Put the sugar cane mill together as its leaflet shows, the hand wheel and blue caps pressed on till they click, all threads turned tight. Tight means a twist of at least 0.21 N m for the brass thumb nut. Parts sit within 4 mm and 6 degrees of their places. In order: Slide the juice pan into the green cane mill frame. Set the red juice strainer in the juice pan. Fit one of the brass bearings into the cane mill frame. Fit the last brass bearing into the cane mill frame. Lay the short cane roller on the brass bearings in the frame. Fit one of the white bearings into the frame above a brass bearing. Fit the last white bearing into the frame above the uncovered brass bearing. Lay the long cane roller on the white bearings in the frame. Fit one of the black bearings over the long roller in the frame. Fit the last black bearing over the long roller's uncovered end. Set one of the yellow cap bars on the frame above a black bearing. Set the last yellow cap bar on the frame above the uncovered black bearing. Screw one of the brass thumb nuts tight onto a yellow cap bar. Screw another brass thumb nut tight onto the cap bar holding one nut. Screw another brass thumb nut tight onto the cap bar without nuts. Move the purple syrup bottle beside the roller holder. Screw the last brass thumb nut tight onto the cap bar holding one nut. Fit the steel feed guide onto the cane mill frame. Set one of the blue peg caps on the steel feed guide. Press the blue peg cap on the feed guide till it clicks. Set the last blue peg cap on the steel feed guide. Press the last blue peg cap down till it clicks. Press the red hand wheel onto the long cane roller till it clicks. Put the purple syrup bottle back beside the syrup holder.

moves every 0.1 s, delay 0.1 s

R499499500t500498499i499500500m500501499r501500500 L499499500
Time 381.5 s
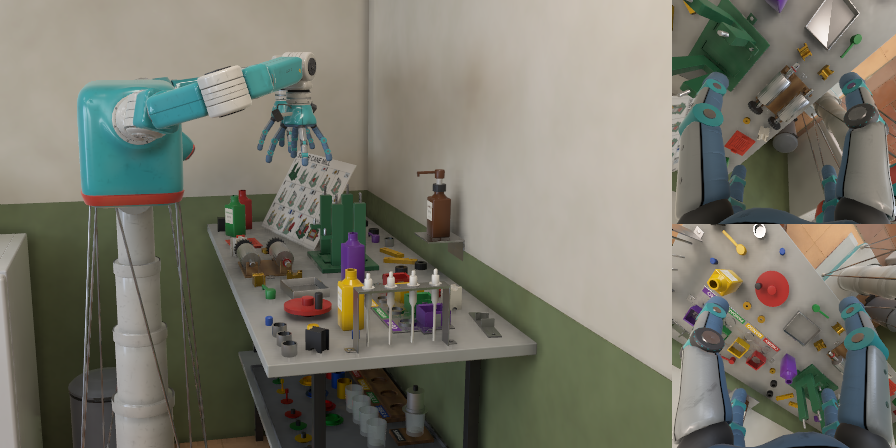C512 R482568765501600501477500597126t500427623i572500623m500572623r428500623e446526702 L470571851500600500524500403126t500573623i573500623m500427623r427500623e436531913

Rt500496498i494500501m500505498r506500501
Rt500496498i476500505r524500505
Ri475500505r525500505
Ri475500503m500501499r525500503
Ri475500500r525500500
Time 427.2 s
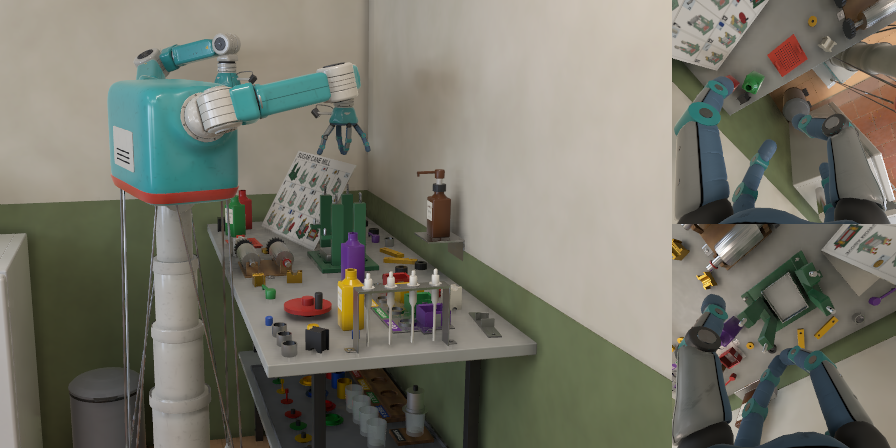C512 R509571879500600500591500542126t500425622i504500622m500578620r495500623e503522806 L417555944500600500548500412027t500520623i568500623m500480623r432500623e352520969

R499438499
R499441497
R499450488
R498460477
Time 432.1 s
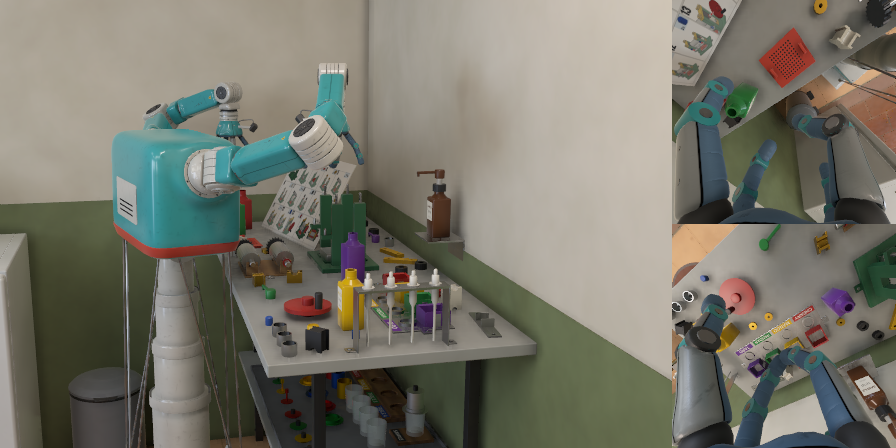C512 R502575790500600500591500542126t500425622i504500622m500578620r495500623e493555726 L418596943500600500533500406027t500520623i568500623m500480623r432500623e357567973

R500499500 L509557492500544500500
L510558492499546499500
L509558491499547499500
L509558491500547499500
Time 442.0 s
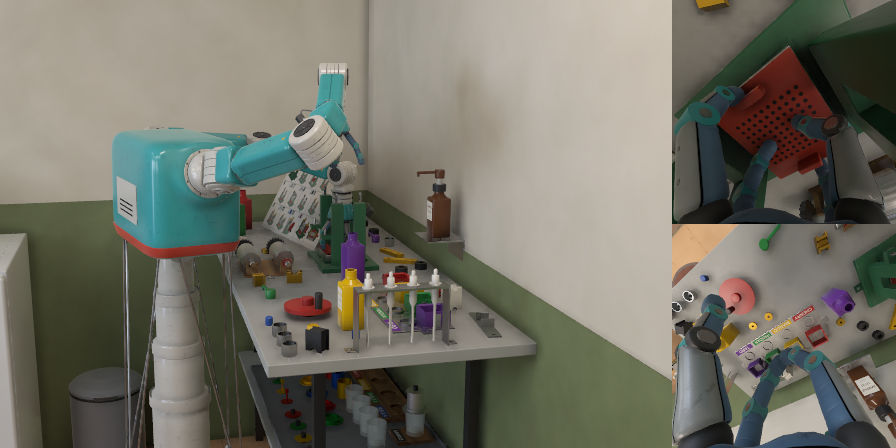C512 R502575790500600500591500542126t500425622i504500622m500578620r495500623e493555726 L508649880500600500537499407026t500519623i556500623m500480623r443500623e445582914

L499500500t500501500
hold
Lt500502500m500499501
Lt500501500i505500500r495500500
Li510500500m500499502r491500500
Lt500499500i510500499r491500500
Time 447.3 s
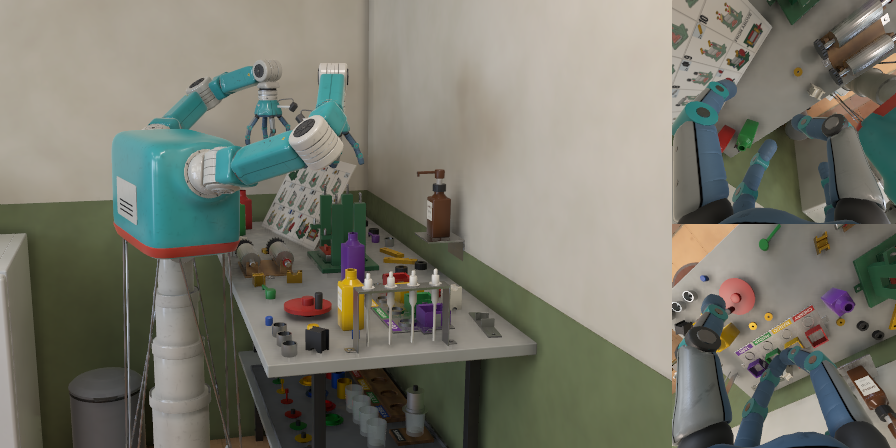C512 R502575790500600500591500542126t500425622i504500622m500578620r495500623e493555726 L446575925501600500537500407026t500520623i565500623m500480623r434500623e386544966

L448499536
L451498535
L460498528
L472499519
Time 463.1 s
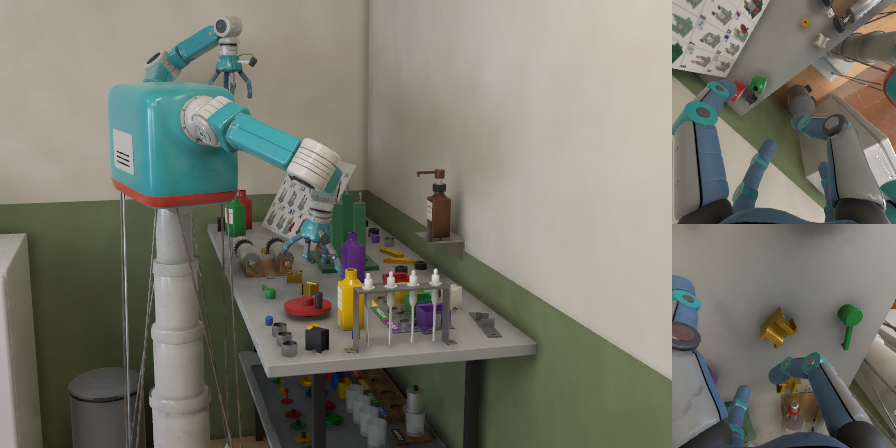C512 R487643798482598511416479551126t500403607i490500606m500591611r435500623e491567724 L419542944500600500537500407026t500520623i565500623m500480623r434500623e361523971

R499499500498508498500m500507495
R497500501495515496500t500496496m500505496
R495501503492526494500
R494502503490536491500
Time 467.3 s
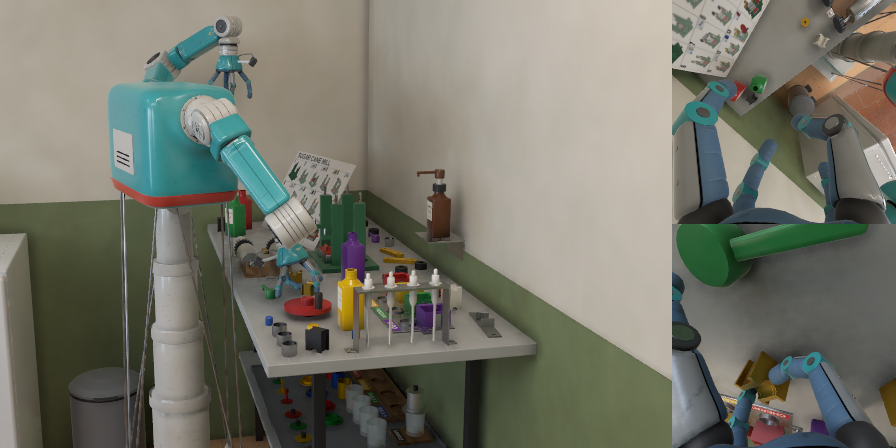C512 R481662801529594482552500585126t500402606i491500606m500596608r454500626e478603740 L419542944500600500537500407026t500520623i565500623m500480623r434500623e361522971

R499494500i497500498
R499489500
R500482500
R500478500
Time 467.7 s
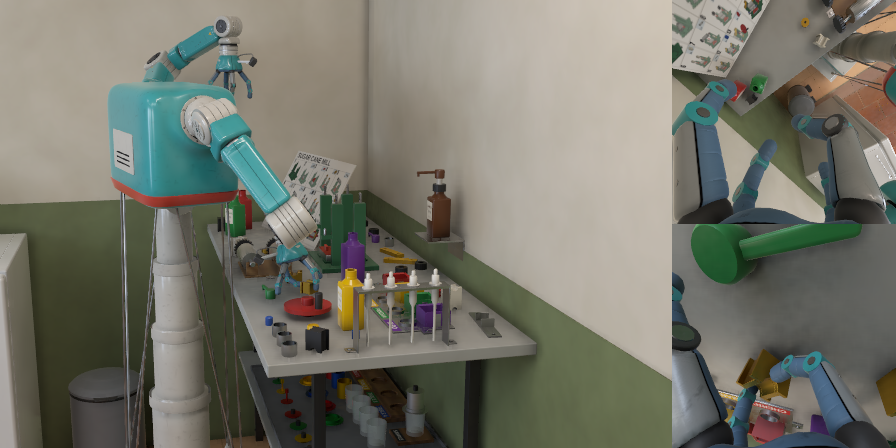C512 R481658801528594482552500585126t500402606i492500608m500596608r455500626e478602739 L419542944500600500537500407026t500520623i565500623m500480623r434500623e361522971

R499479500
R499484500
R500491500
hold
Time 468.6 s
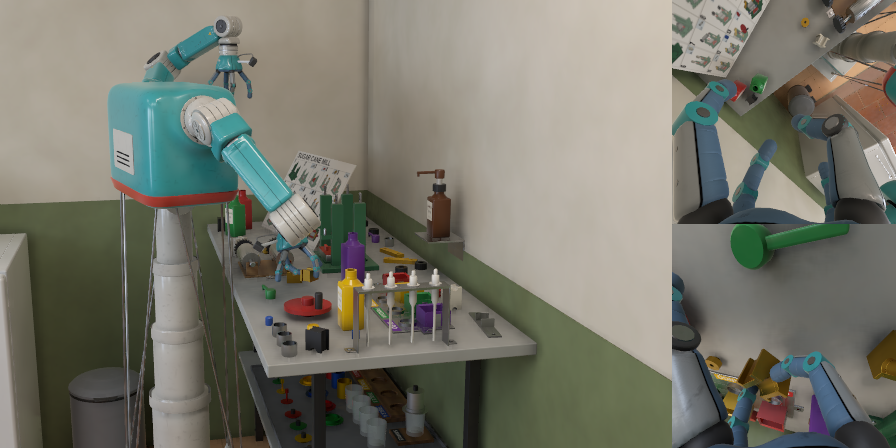C512 R483648804528595484544502590126t500402606i492500608m500596608r455500626e483599741 L419542944500600500537500407026t500520623i565500623m500480623r434500623e361522971

R517459530499471508500e550454525
R520452534499466509500e547449526
R520450535499464509500
R520449535500464508500
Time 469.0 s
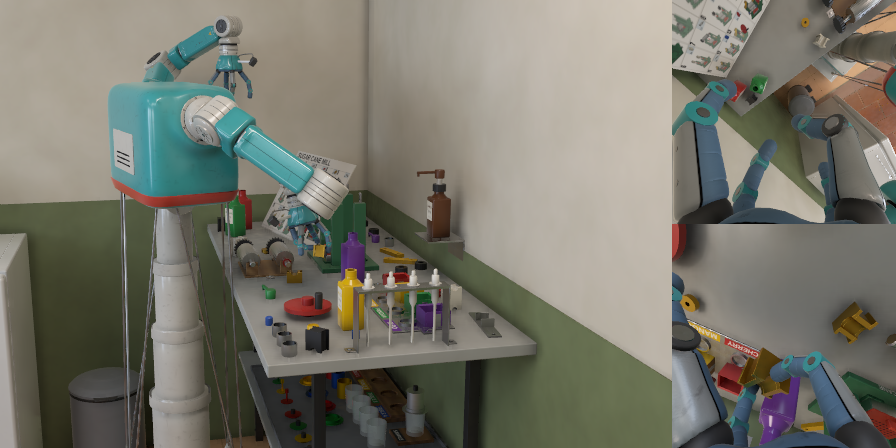C512 R491629818521598495497506600126t500402606i492500608m500596608r455500626e501580752 L419542944500600500537500407026t500520623i565500623m500480623r434500623e361523971

R520450535501464507500
R521450536502464506500
R520450536503463505500
R520449536503463504500
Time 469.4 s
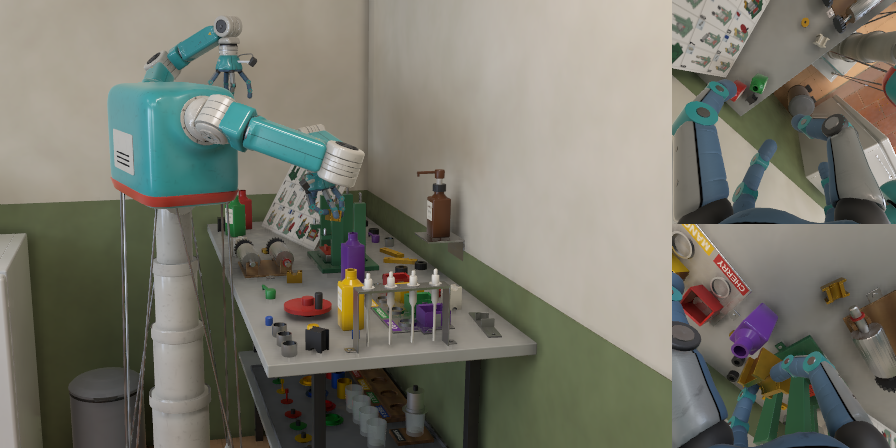C512 R498611832512599504452502588126t500402606i492500608m500596608r455500626e509565761 L419542944500600500537500407026t500520623i565500623m500480623r434500623e361523971

R520451535504463503500
R520453534506463502500
R519461532507463500500
R517484525507463499500
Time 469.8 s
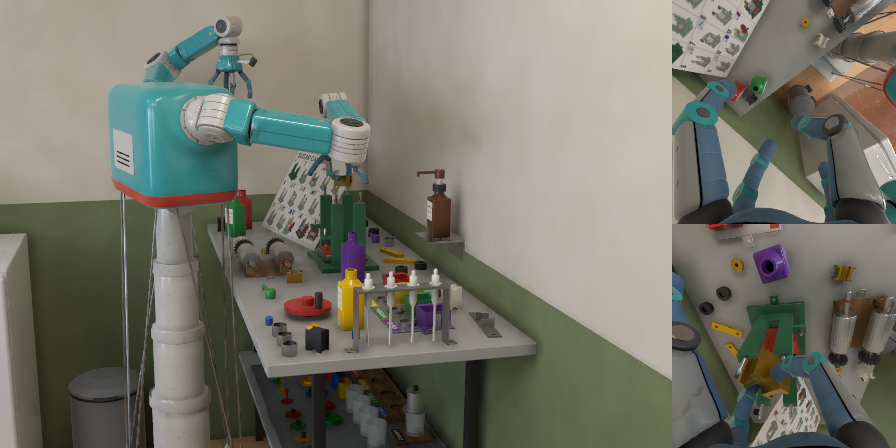C512 R507591848503599515413495549126t500402606i492500608m500596608r455500626e512555770 L419542944500600500537500407026t500520623i565500623m500480623r434500623e361523971

R514510516508464499500
R513535508509465498500
R511548503509467497500
R507543500507474497500
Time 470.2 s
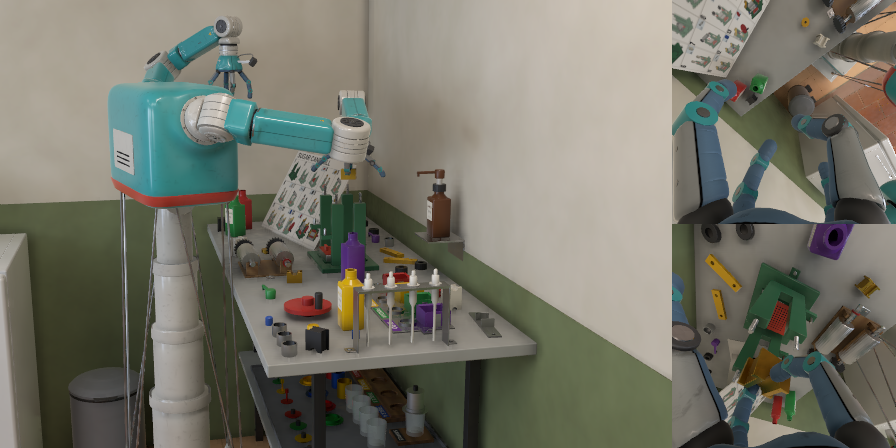C512 R514601855493596527400494493126t500402606i492500608m500596608r455500626e510563769 L419542944500600500537500407026t500520623i565500623m500480623r434500623e361523971

R504529500505482497500
R501513500503491498500
hold
hold
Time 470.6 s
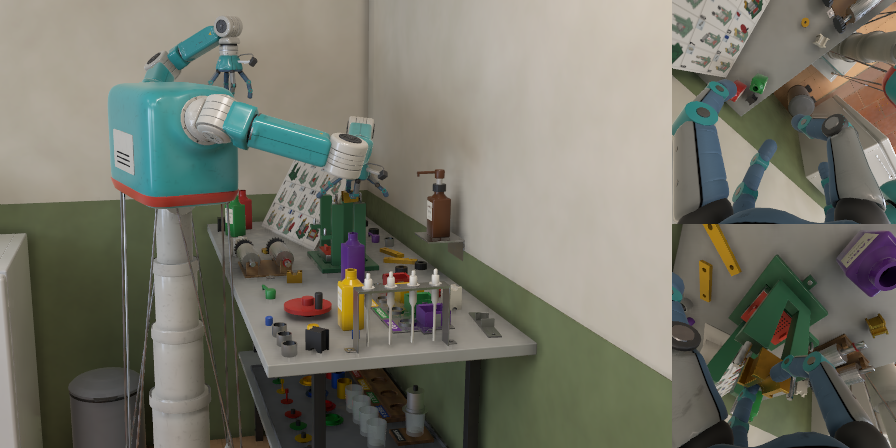C512 R515610855490595530403498476126t500402606i492500608m500596608r455500626e509568767 L419542944500600500537500407026t500520623i565500623m500480623r434500623e361523971

hold
hold
hold
R499497499
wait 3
R499498500500500501500
R498498501499500503500
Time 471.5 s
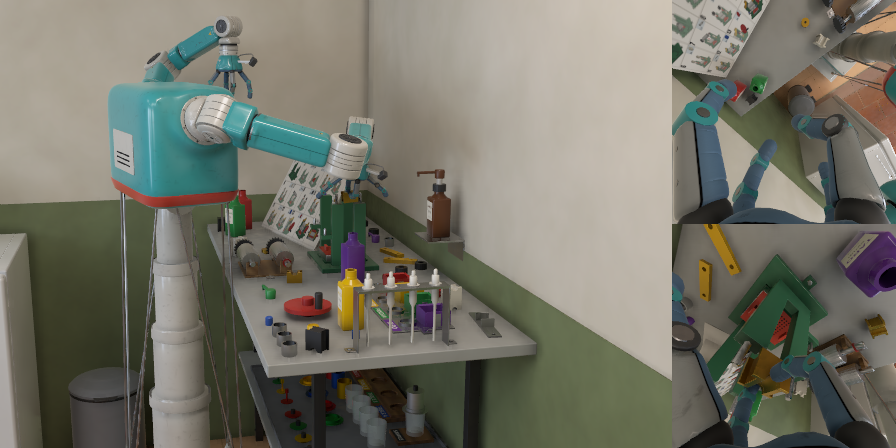C512 R515610855490595530403498476126t500402606i492500608m500596608r455500626e509568767 L419542944500600500537500407026t500520623i565500623m500480623r434500623e361523971

R498498501499501503500
R498499501498501503500
R498501500498501503500
R498503500499500503500
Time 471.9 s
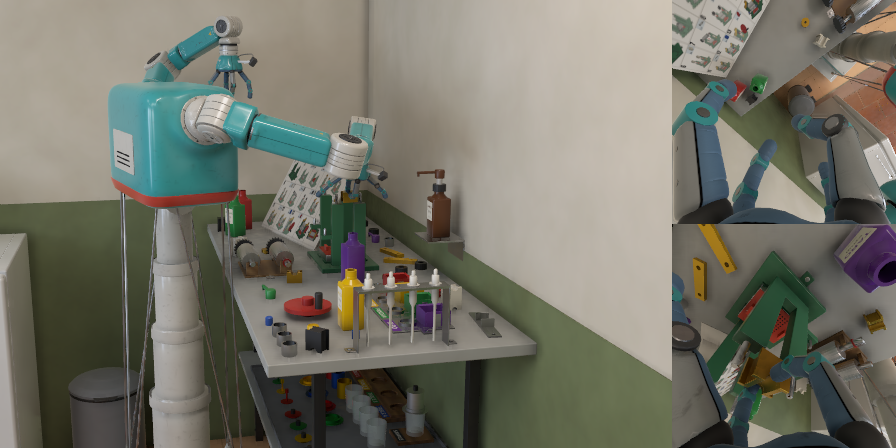C512 R514610855486595527403492477126t500402606i492500608m500596608r455500626e509568770 L419542944500600500537500407026t500520623i565500623m500480623r434500623e361523971

R498505500
R499505499
R500503499
hold
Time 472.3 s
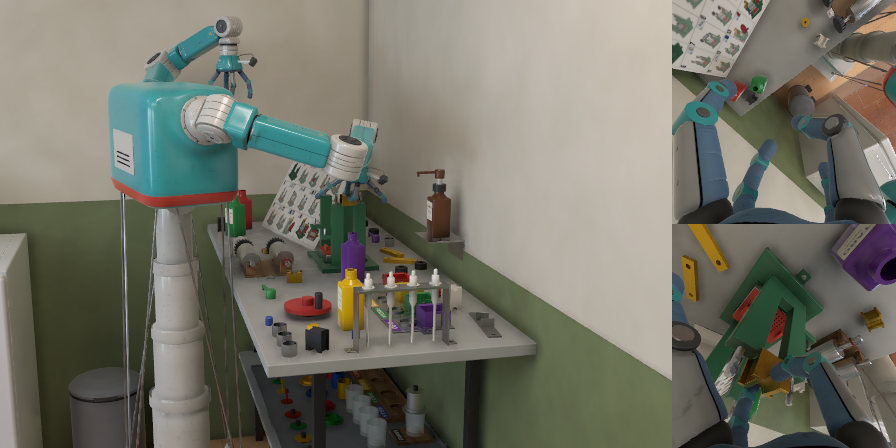C512 R514613855484595527403490477126t500402606i492500608m500596608r455500626e509569770 L419542944500600500537500407026t500520623i565500623m500480623r434500623e361523971

R499498500
hold
R499499500
R499506499
R499514499
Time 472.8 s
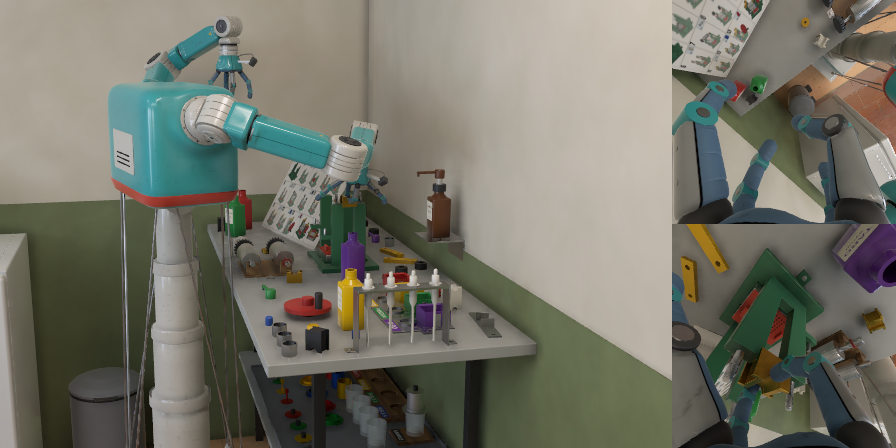C512 R514615855484595527403490477126t500402606i492500608m500596608r455500626e508570770 L419542944500600500537500407026t500520623i565500623m500480623r434500623e361523971

R499523499
R499529500
R498531500
R499531499
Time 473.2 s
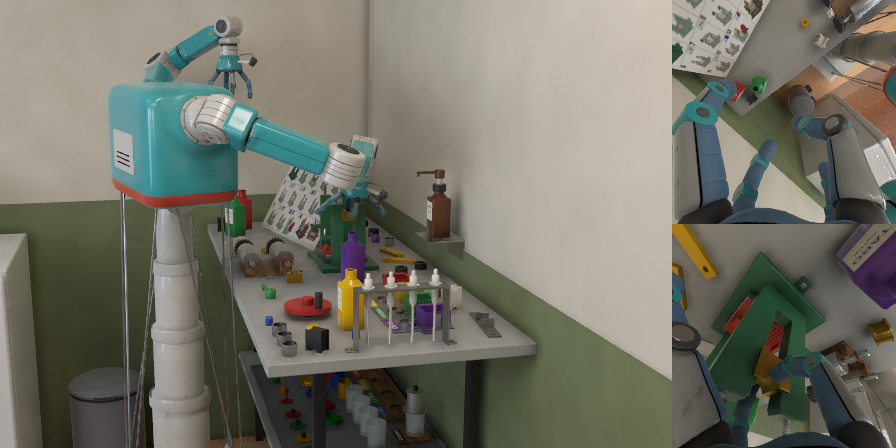C512 R514627855484595527403490477126t500402606i492500608m500596608r455500626e506576770 L419542944500600500537500407026t500520623i565500623m500480623r434500623e361523971

R499530499500500500500
R499530500
R499527500
R499523499
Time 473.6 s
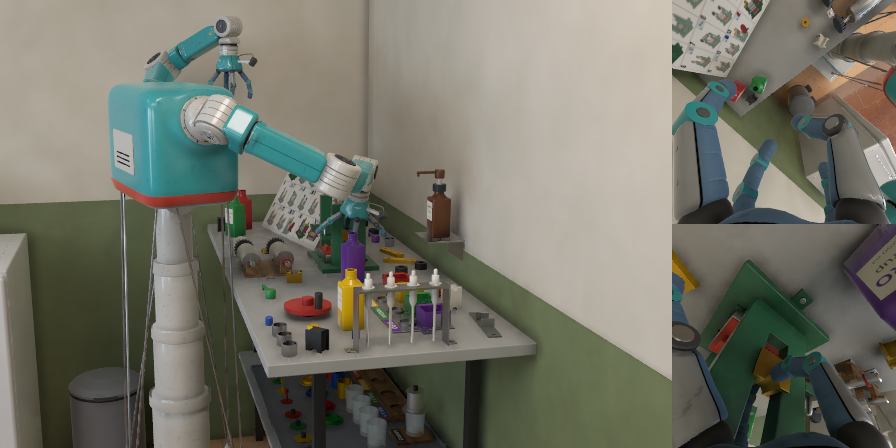C512 R514640855484595526403490477126t500402606i492500608m500596608r455500626e504582771 L419542944500600500537500407026t500520623i565500623m500480623r434500623e361523971

R499513499
R499506500
R499501500
hold
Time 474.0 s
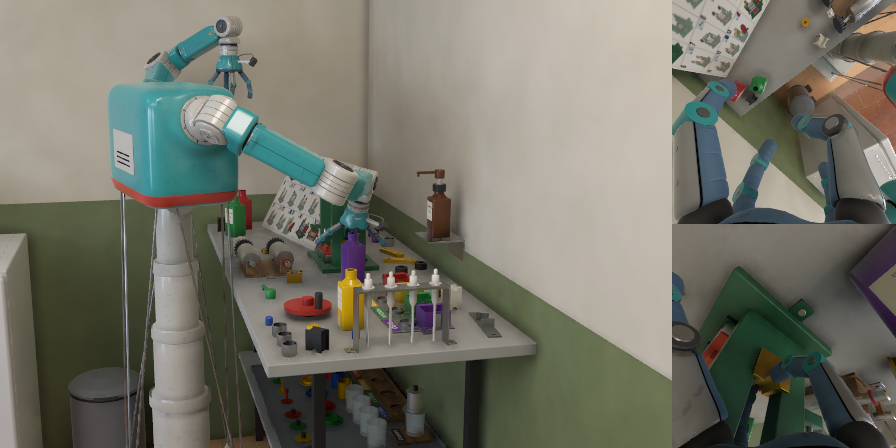C512 R514645855484595527403490477126t500402606i492500608m500596608r454500626e502584772 L419542944500600500537500407026t500520623i565500623m500480623r434500623e361523971

hold
Ri497500497r488500499
Ri496500496r487500499
Ri495500495r487500499
R499499500i496500494r491500499
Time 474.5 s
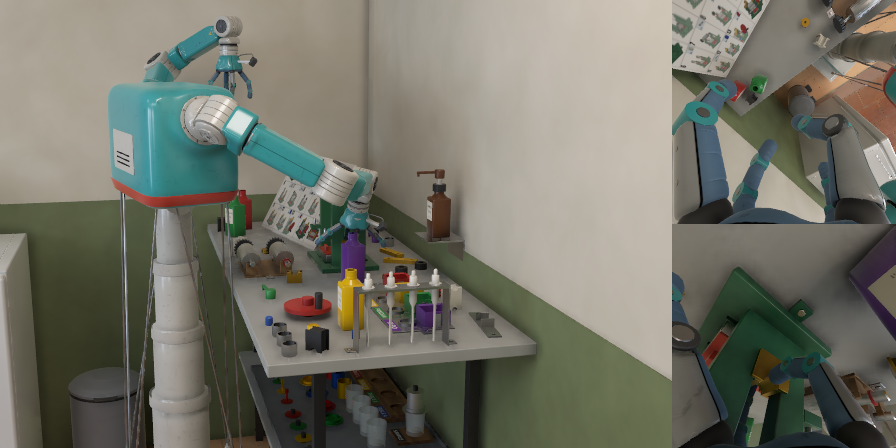C512 R514645855484595527403490477126t500402606i490500606m500596608r444500625e502584772 L419542944500600500537500407026t500520623i565500623m500480623r434500623e361523971

R499499501r496500500
Rr499500501
Ri497500498
Ri500500501r501500500
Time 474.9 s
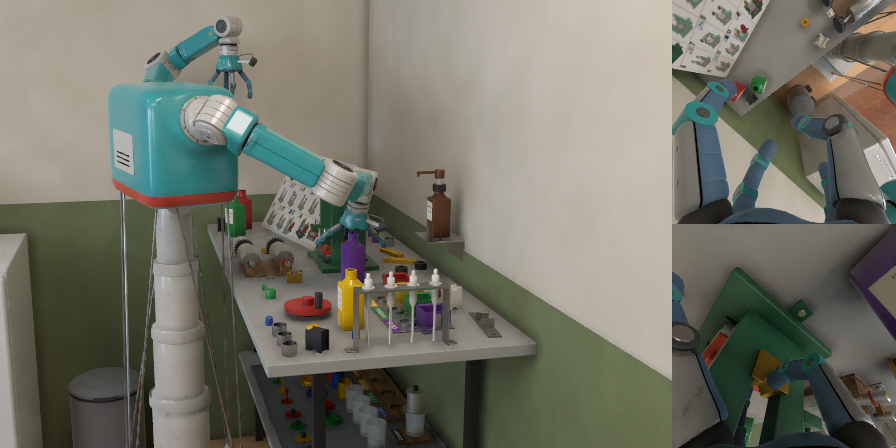C512 R514645855484595527403490477126t500402606i487500602m500596608r440500626e502584772 L419542944500600500537500407026t500520623i565500623m500480623r434500623e361523971

Ri502500504r500500499
Ri503500503r498500498
Rr498500498
Ri504500504
Ri505500505r500500499
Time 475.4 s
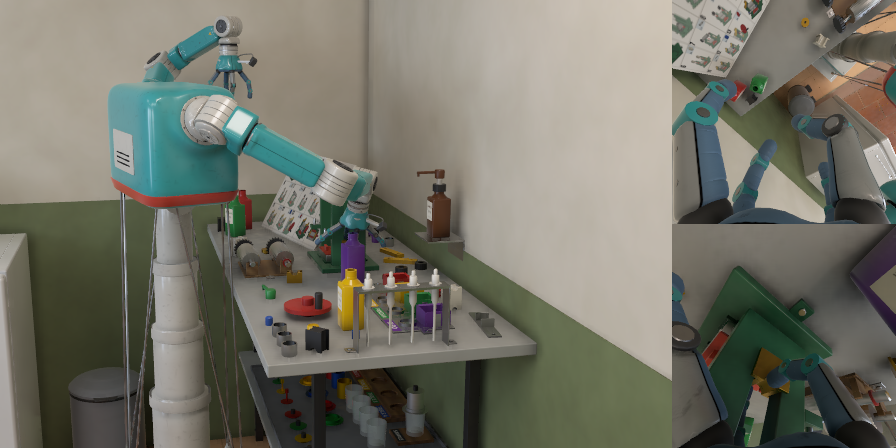C512 R514645855484595527403490477126t500402606i489500604m500596608r439500624e502584772 L419542944500600500537500407026t500520623i565500623m500480623r434500623e361523971

Ri506500507
R500498499i507500508
R500496498i507500508
R500487497499500500500
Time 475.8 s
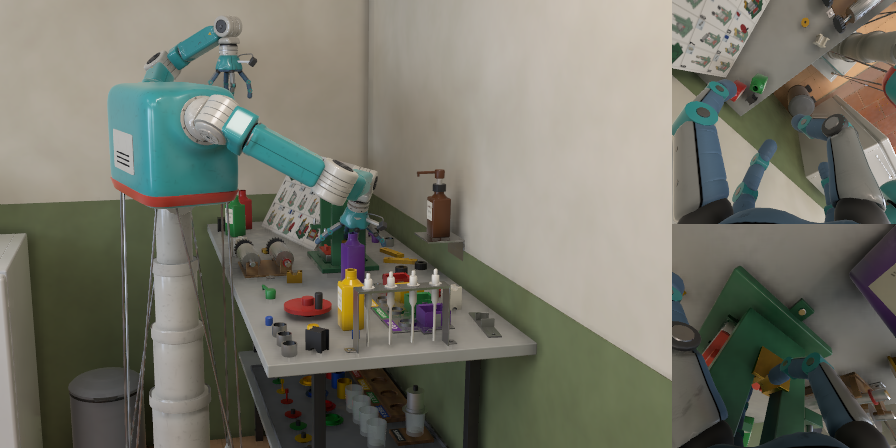C512 R514644855484595527403490477126t500402606i493500610m500596608r439500623e503584771 L419542944500600500537500407026t500520623i565500623m500480623r434500623e361523971

R500472498i501500501
R500459499i496500496
R499452499i495500495
R499449500i496500495
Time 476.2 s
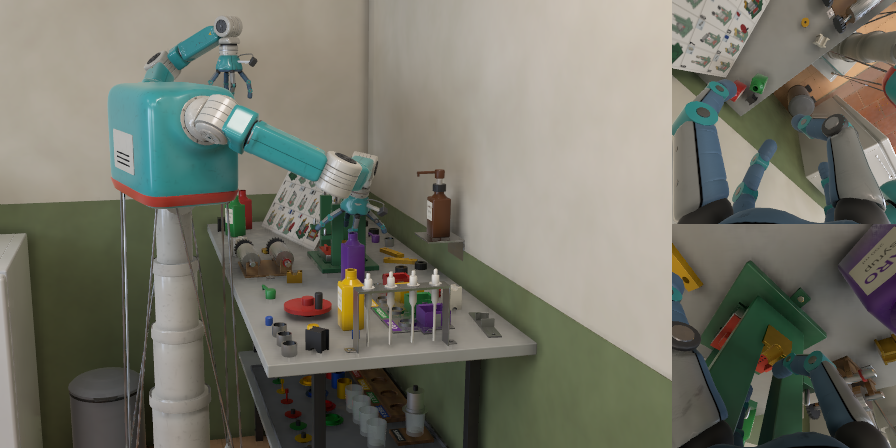C512 R514629855484595526403490477126t500402606i492500609m500596608r439500623e506577770 L419542944500600500537500407026t500520623i565500623m500480623r434500623e361523971

R499449500
R500453500
R499463500
R499476499
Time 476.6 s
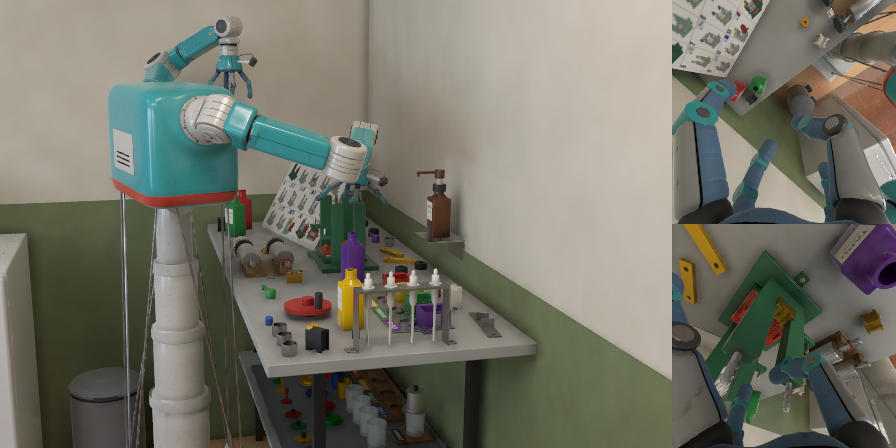C512 R514610855484595526403490477126t500402606i491500606m500596608r439500623e509568770 L419542944500600500537500407026t500520623i565500623m500480623r434500623e361523971

R500489499
hold
R499499500
hold
R499496500
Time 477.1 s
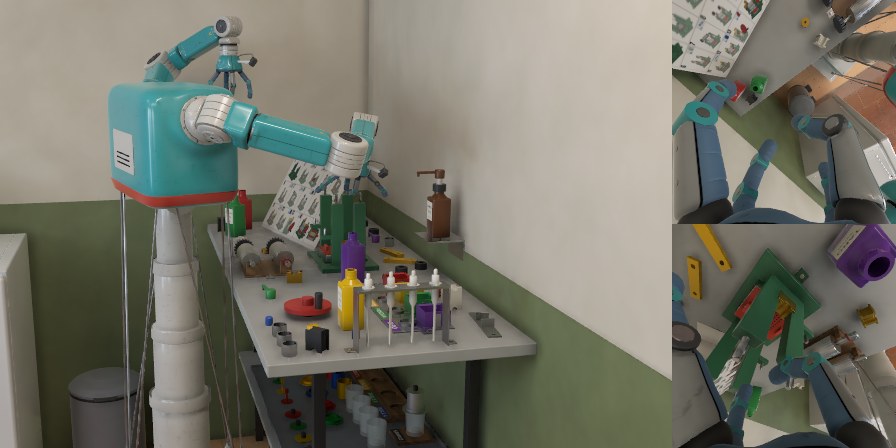C512 R514607855484595526403490477126t500402606i491500606m500596608r439500623e509567770 L419542944500600500537500407026t500520623i565500623m500480623r434500623e361523971

R499491500
R500484500
R500477500
R499476499
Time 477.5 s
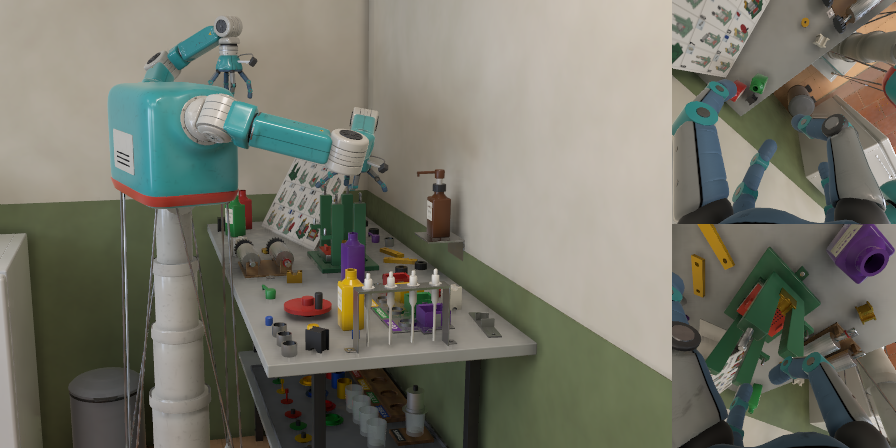C512 R514601855484595526403490477126t500402606i491500606m500596608r439500623e510564770 L419542944500600500537500407026t500520623i565500623m500480623r434500623e361523971

R499480499
R500488499
hold
R499498500
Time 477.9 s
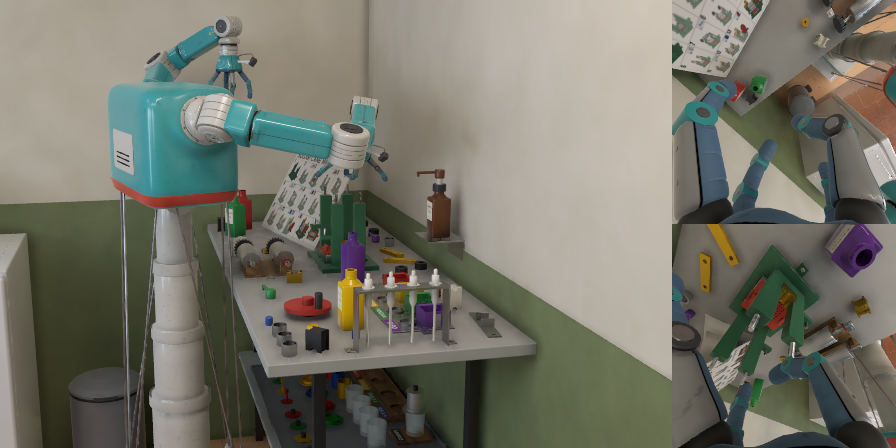C512 R514596855484595526403490477126t500402606i491500606m500596608r439500623e511562771 L419542944500600500537500407026t500520623i565500623m500480623r434500623e361523971

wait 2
B496500500
B485500500
B473500500
B471500500
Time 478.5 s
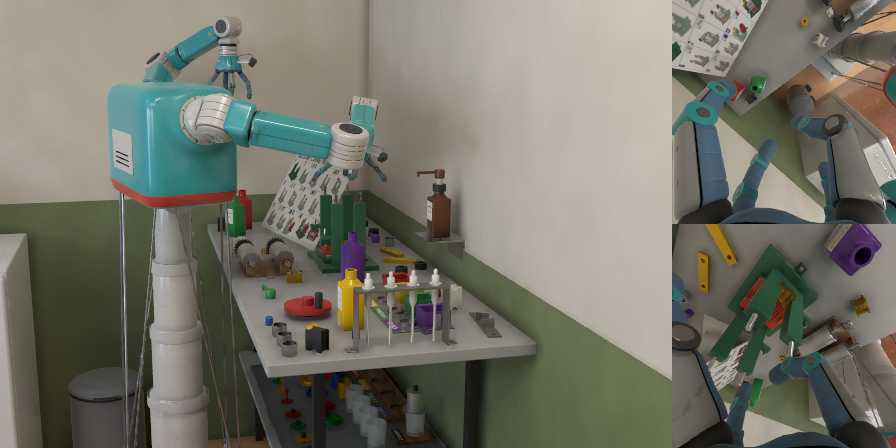C512 R511597853484595526403489477126t500402606i491500606m500596608r439500623e505562768 L416542943499600499537500407026t500520623i565500623m500480623r434500623e355523968

B480500500
hold
hold
hold
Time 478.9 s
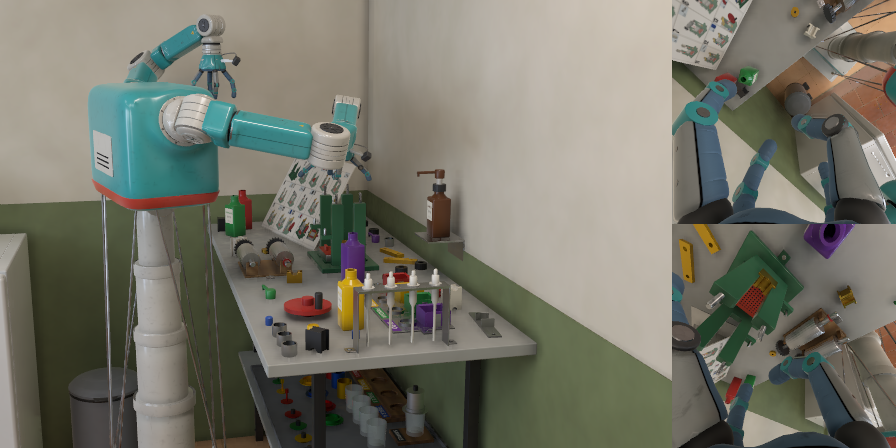C512 R505596850484595526403490477126t500402606i491500606m500596608r439500623e501562765 L410542939500600500537500407026t500520623i565500623m500480623r434500623e351523965

hold
R495496497
hold
hold
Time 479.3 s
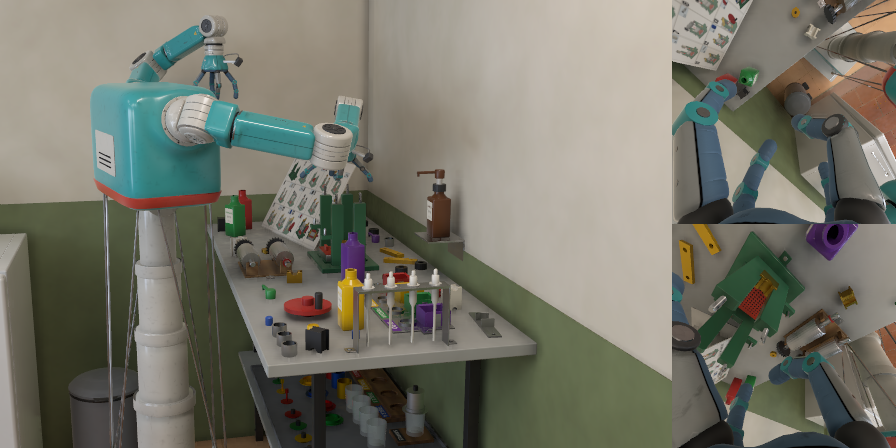C512 R503596849484595526403490477126t500402606i491500606m500596608r439500623e501562765 L408542938500600500537500407026t500520623i565500623m500480623r434500623e351523965

hold
hold
hold
R493499493
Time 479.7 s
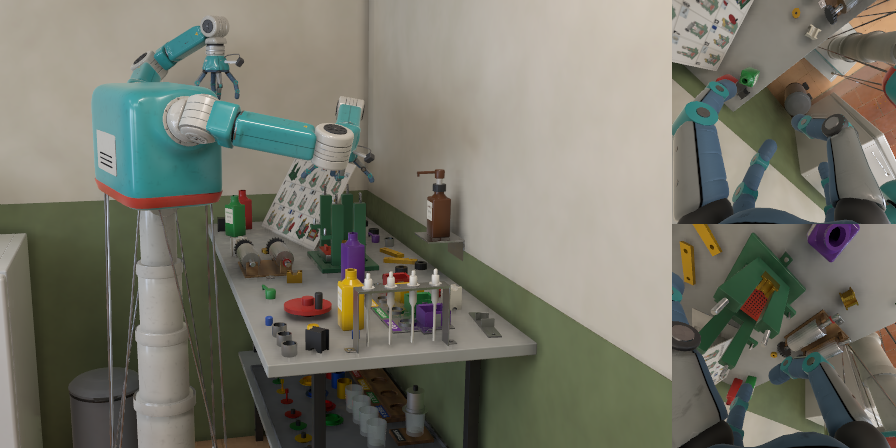C512 R504596849484595526403490477126t500402606i491500606m500596608r439500623e501562765 L409542938500600500537500407026t500520623i565500623m500480623r434500623e351523965

R486500485500501499500
R475500474501503498500
R468504467502503498500
R468517467501503498500
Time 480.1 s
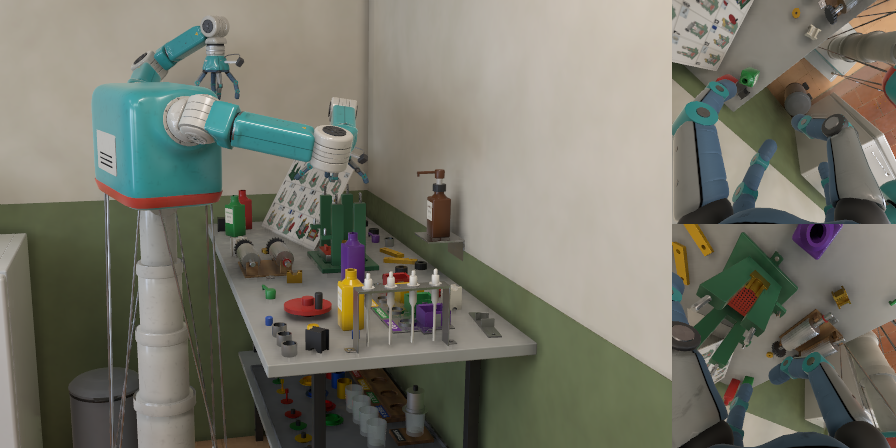C512 R497597841487595527402492480126t500402606i491500606m500596608r439500623e499563754 L409542939500600500537500407026t500520623i565500623m500480623r434500623e351523965

R472531472501504498500
R478544477502504498500
R482553481502504498500
R483557482501504498500
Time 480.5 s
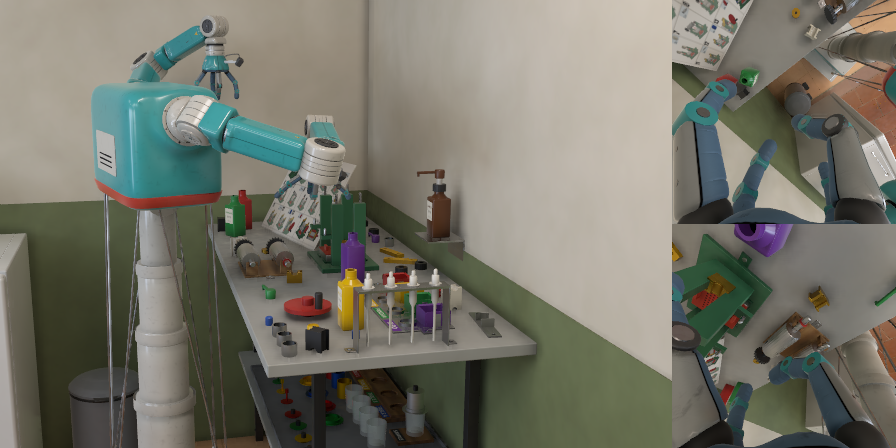C512 R486613830492595530401496485126t500402606i491500606m500596608r439500623e493572740 L409542939500600500537500407026t500520623i565500623m500480623r434500623e351523965

R483557483501504498500
R483556484502503498500
R484553484502503498500
R488540488501503498500
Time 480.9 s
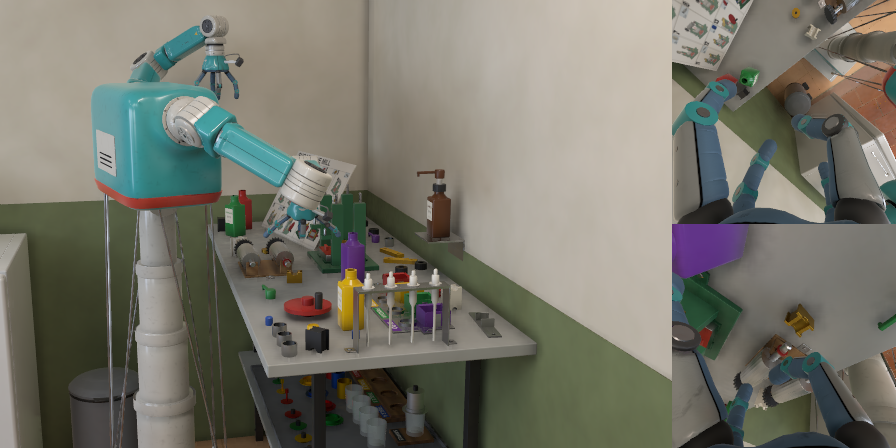C512 R479637823496594533400499490126t500402606i491500606m500596608r439500623e483583732 L409542939500600500537500407026t500520623i565500623m500480623r434500623e351523965

R491526492501502499500
R496512496
hold
hold
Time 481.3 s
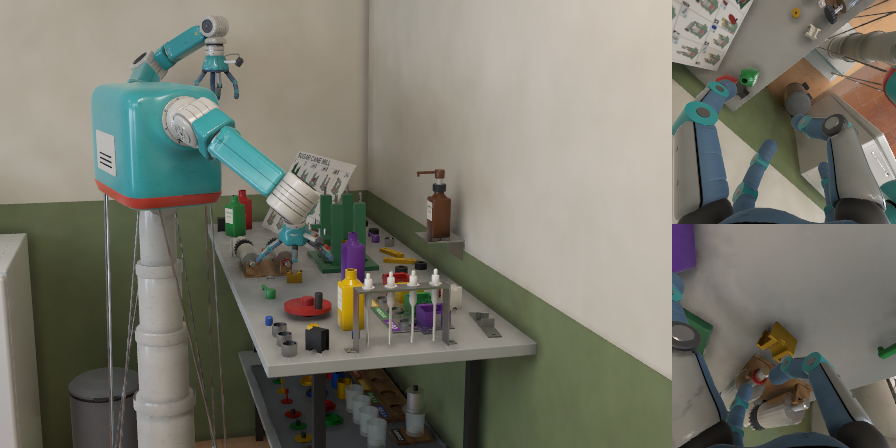C512 R476648820498594534400500493126t500402606i491500606m500596608r439500623e480587730 L409542939500600500537500407026t500520623i565500623m500480623r434500623e351523965

hold
R499503500500501500500
R498509500
R498515499500501500500
R498519499500502500500
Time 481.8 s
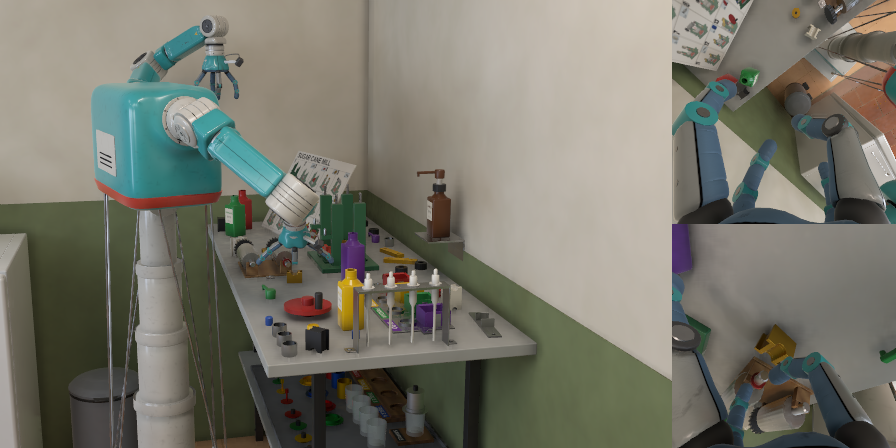C512 R476650820498594534400500494126t500402606i491500606m500596608r439500623e479589730 L409542939500600500537500407026t500520623i565500623m500480623r434500623e351523965

R498522499
R499520500
R500515502
R499509503
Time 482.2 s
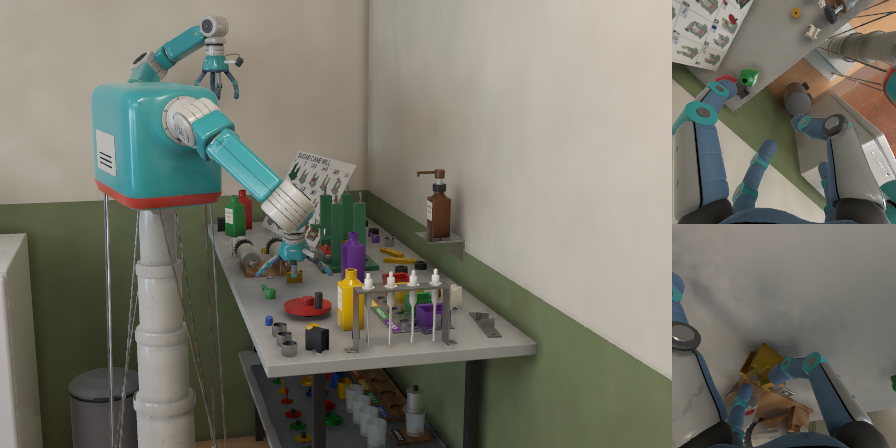C512 R476660820498594534400500496126t500402606i491500606m500596608r439500623e476593731 L409542939500600500537500407026t500520623i565500623m500480623r434500623e351523965

R499504503
R500501502
hold
hold
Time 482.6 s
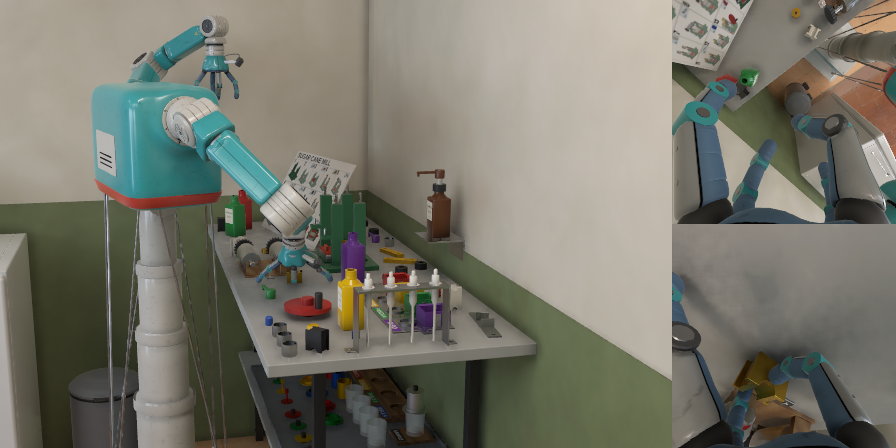C512 R476662821498594534400500495126t500402606i491500606m500596608r439500623e476594732 L409542939500600500537500407026t500520623i565500623m500480623r434500623e351523965

hold
Rr513500502
hold
Rr513500501
Rr513500500
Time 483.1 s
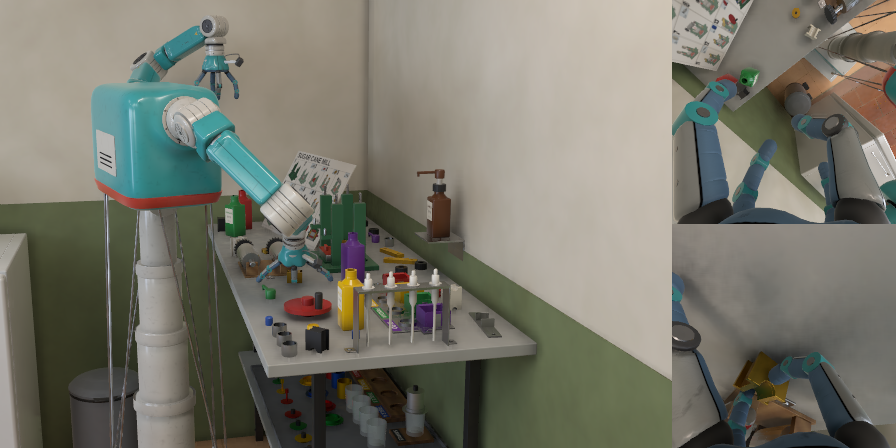C512 R476662821498594534400500495126t500402606i491500606m500596608r451500625e476594732 L409542939500600500537500407026t500520623i565500623m500480623r434500623e351523965

R499499500r510500500
Rr513500500
Ri498500499r513500499
hold
Ri496500499
Ri495500498
Ri494500497
hold
R500499500
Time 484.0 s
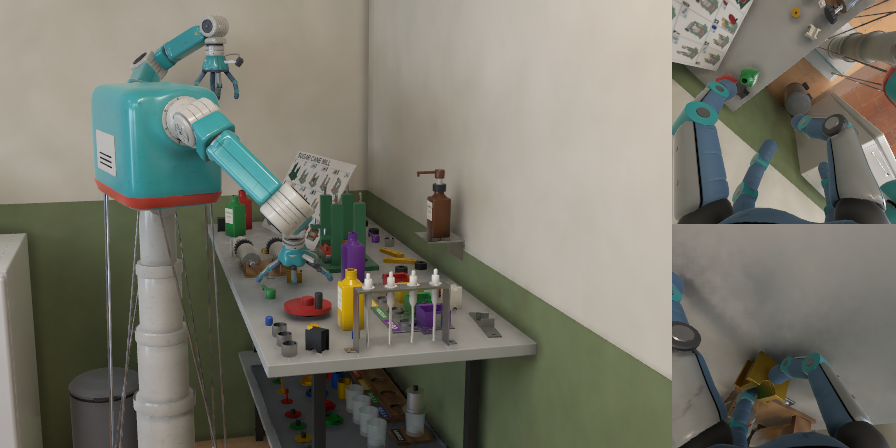C512 R476662821498594534400500495126t500402606i490500607m500596608r453500625e476594732 L409542939500600500537500407026t500520623i565500623m500480623r434500623e351523965

R500495500
R500489500
R500481500
R500477500
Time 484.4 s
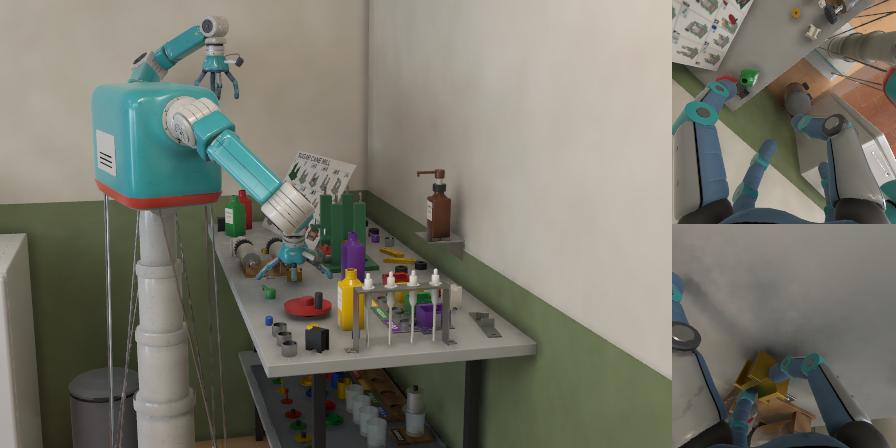C512 R476658821498594534400500495126t500402606i491500609m500596608r454500625e477592732 L409542939500600500537500407026t500520623i565500623m500480623r434500623e351523965

R499479499e502495497
R499485500e501497498
R499492499
R500496500
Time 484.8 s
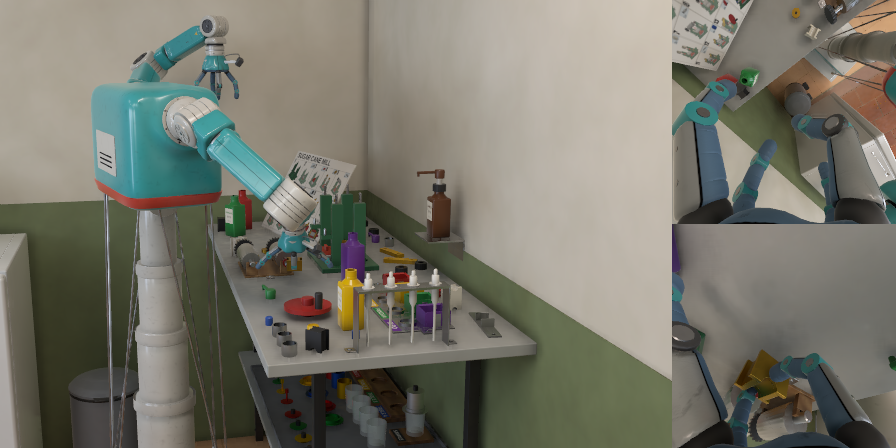C512 R476652821498594534400500495126t500402606i491500609m500596608r454500625e478590731 L409542939500600500537500407026t500520623i565500623m500480623r434500623e351522965

hold
hold
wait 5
R499490500
R499478500500499500500
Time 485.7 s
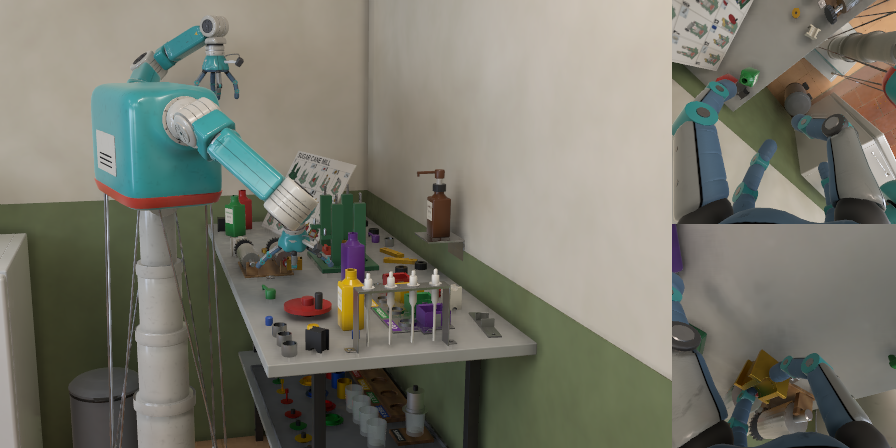C512 R476651821498594534400500495126t500402606i491500609m500596608r454500625e479590731 L409542939500600500537500407026t500520623i565500623m500480623r434500623e351523965

R500463500
R500450500499498500500
R500442500499498499500
R500440500500498499500
